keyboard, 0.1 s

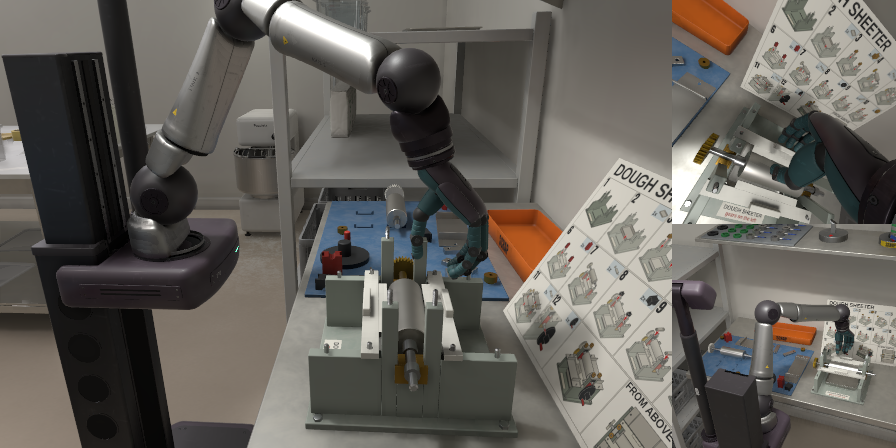R 131 279 628, -31 95 5, 93 31 -18, 36, tips 15 22 124, 21 72 126, 4 72 125, -13 72 122, -27 74 109. Base. Camera 439, -1 34 94, 100 2 0

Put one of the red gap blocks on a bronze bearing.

> a8 r12 w13 e4 x1
